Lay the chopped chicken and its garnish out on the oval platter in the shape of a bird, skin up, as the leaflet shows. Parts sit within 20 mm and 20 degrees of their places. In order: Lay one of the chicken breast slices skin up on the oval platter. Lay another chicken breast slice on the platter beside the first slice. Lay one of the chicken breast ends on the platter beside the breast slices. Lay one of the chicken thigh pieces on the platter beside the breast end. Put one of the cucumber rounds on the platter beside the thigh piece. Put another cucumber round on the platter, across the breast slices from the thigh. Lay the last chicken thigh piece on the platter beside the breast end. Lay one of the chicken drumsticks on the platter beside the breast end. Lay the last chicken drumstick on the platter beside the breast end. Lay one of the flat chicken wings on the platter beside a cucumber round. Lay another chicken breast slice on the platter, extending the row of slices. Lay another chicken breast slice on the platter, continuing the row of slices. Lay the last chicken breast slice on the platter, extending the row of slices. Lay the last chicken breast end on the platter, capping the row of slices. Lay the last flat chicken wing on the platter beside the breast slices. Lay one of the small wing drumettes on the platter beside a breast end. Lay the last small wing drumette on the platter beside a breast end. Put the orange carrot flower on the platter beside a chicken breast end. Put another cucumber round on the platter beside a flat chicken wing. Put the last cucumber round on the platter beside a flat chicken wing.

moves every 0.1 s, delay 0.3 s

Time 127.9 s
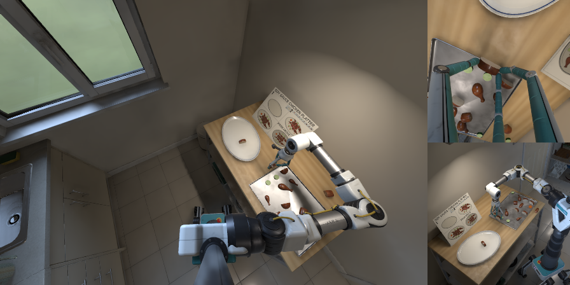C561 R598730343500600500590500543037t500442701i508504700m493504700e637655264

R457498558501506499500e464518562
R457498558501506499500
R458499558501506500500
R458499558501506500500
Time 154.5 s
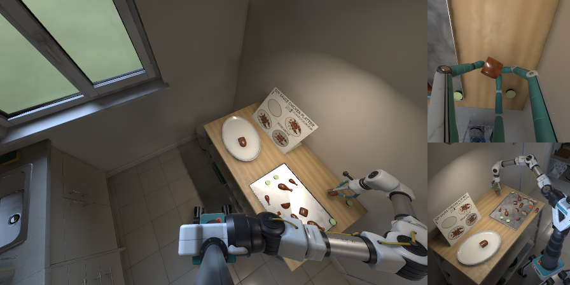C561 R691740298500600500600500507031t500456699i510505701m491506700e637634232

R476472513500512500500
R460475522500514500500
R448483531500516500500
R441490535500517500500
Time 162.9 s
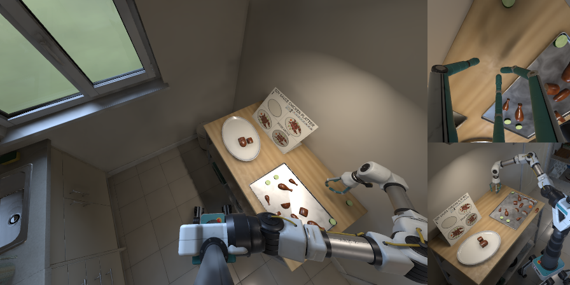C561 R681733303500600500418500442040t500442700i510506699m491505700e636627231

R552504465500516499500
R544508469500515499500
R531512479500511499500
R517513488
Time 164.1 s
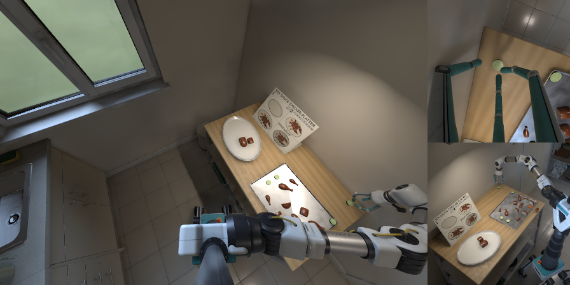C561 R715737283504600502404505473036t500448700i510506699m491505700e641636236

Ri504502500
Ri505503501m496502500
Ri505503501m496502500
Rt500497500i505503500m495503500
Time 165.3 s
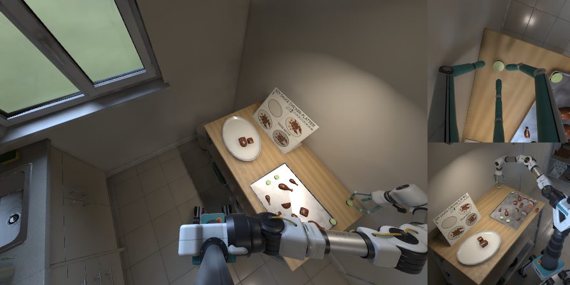C561 R716738282504600502404505473050t500456700i523513700m478513700e640636236

hold
Rt500498500
hold
hold
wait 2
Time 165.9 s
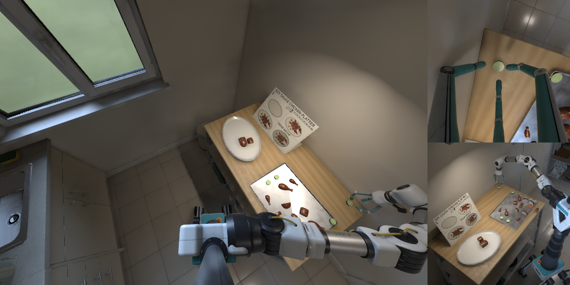C561 R716738282504600502404504474050t500459700i523513700m477514700e640636236

Rt500498500
R500502501
R500509501498500505500
R501518502
R501527502498500505500
R501531502t500498500
R500529503
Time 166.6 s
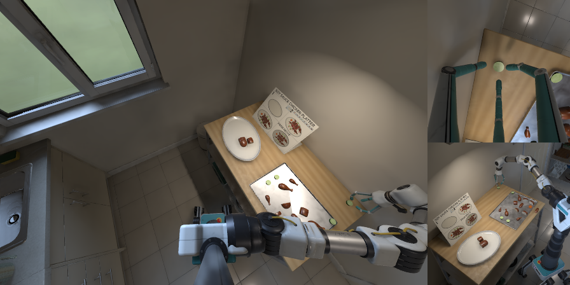C561 R716738282503600501404504474049t500460701i523513700m477514700e640637237

R500524502
R499516503
R499510502
Rt500497500
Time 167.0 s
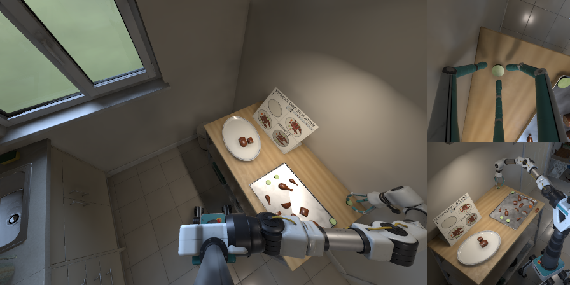C561 R716747282502600501403503475047t500462701i523513700m477514700e641641240

hold
R499503502497499505500
hold
hold
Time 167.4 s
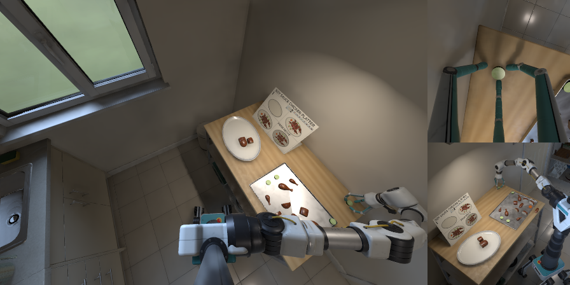C560 R716750282503600502403503475047t500463701i523513700m477514700e641643241

Rt500498500
Rt500508499i496497500m505497500
Rt500508499
Rt500508499i496497500m505497500
Rt500507499i496498500m505497500
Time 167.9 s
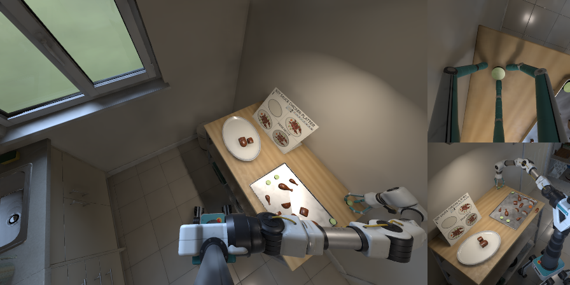C560 R716750282503600502403503475046t500464701i523513700m477514700e641643241

Rt500506500i495498500m505497500
Rt500501500i499500500m501499500
Rt500503499i494496498m506496498
Rt500505498i491495497m508494497
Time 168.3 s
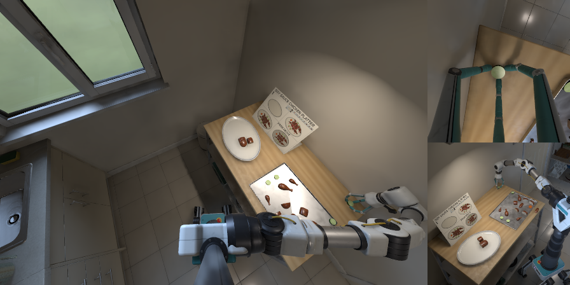C561 R716751282501600501403501474032t500476700i519511700m482511700e640644242

R496498500m509495497
R496492500i492496497
R497484500
R497475500
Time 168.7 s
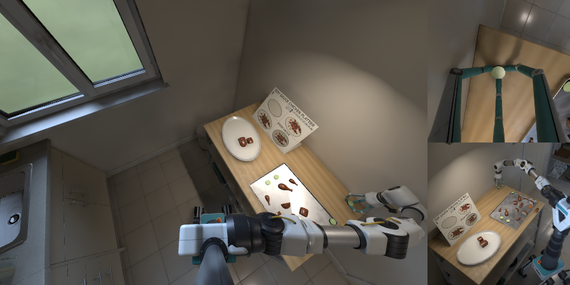C561 R715751282500600500403500474029t500478700i518510700m482510700e640645243

R497473500
R497480500
hold
hold
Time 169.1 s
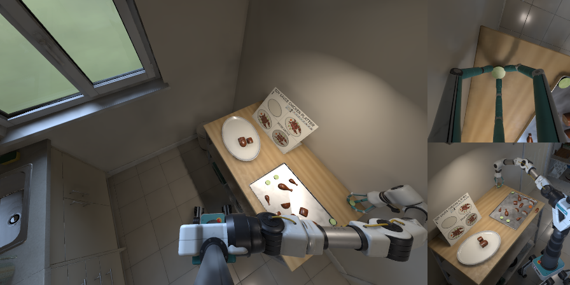C561 R714746282499600500403499474029t500478700i518511699m483511700e639643241

hold
hold
R495487502500499500500
R491476504500498500500
R478470512500496500500e499489491
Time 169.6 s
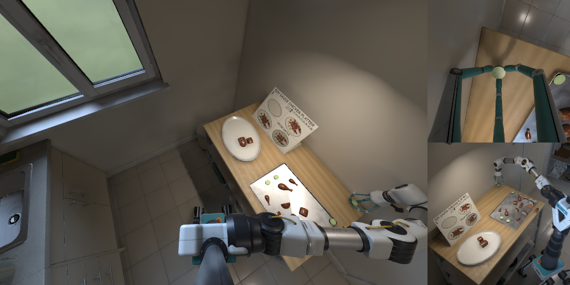C561 R714743282499600499403499474029t500478699i518511699m483511700e639641240

R462473521500494501500
R449481530500493501500
R443488535500492500500
R440493537500492500500
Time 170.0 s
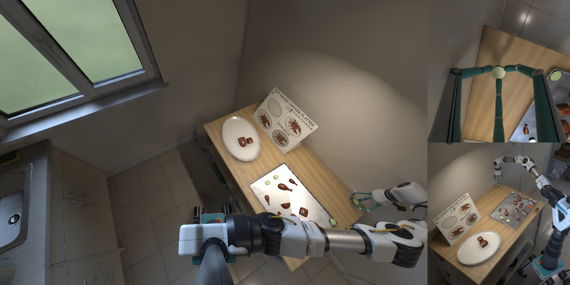C561 R712737284499600500404499472029t500478699i518510699m483510700e638637238

R439496538500492501500
R439498538500492501500i493496498m509497497
R439498537500492501500e501501506
R439498537500492501500e502505508
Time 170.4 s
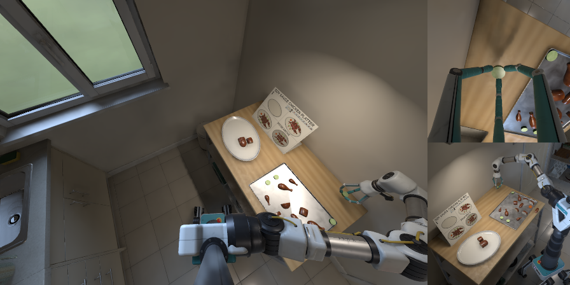C561 R695733295499600499407499464029t500478699i518510699m483510700e636630232

R439498537501493501500e503508510
R440498538501493501500e504510514
R440498538500492500500i492497498m507495498e505514518
R440498539500492500500
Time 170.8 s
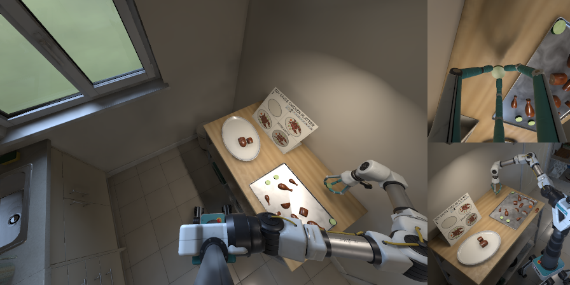C561 R675732307499600499411499455029t500478699i518510699m484511699e636627233

R441498539500492501500
R443498541501492501500
R444498543501492501500
R446498545500492500500
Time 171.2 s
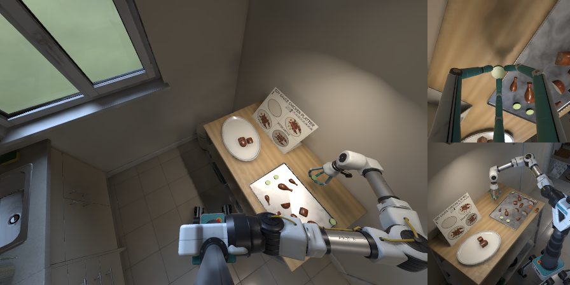C561 R657732319499600499414499448029t500478699i518510699m483511699e637631237

R447498547500493500500
R449498548500493500500
R451497550501493500500
R453497552501492500500
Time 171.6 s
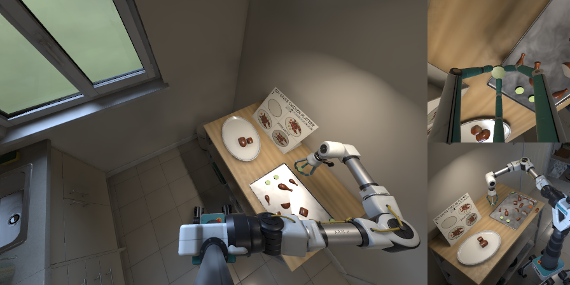C561 R636732335498600499420498440029t500478699i518510699m483510700e639640247

R454498553501492500500
R454498553500492500500
R454498553500492500500e474531560
R454498554500492499500
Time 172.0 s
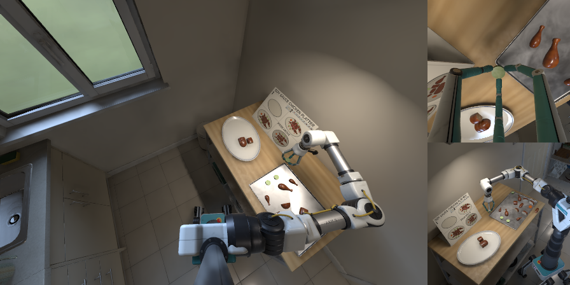C561 R620732351498600499426498433029t500478699i518510699m483510700e637657264

R455498554501492499500
R454498554501492499500
R455498553501492500500
R455498553501493500500
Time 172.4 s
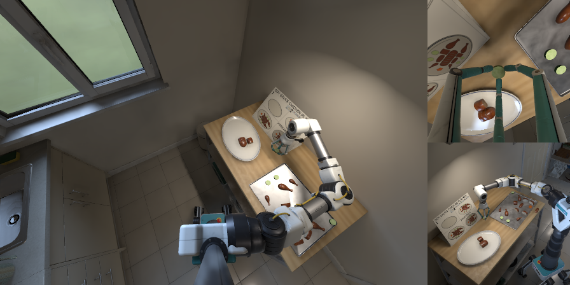C561 R605732369498600499432498427029t500478699i518510699m483510700e629669284

R456499553501493500500
R458503549501492499500
R463508542501492499500
R473516530501494499500
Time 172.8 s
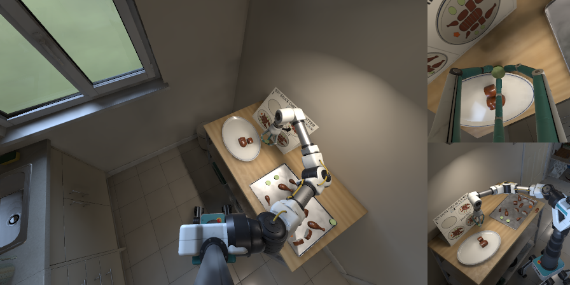C561 R591732387498600499439498421029t500478699i518510699m483510700e616673303

R483521518501496500500
R492526508
R496528502
R498526499m508497498
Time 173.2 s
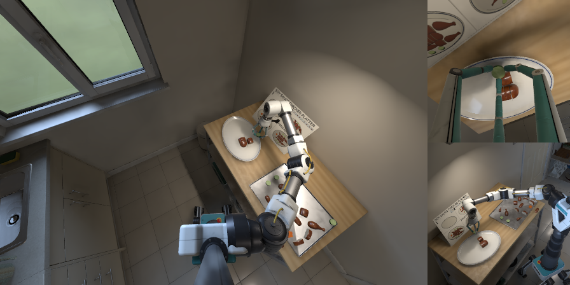C561 R579735402498600499446498416029t500478699i518510699m483510700e603673317

R498521499
R499512499
Rm508496497
R499501498
